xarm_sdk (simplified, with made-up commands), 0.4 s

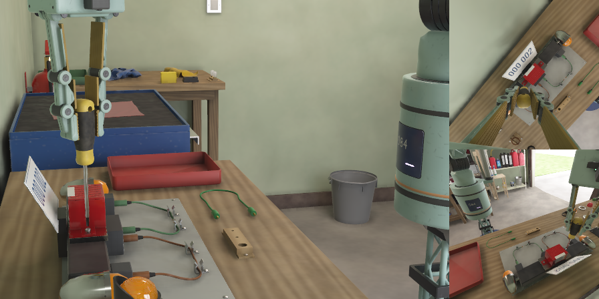R 907 409 241, 0 -1 -100, -84 -55 0, 32. Camera 909 1420 434, -21 -95 -23, -98 22 0
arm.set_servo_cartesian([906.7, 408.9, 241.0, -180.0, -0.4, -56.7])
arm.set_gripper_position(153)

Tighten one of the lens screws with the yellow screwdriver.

arm.set_servo_cartesian([906.2, 410.3, 241.0, -179.6, -0.3, -18.2])
arm.set_gripper_position(0)
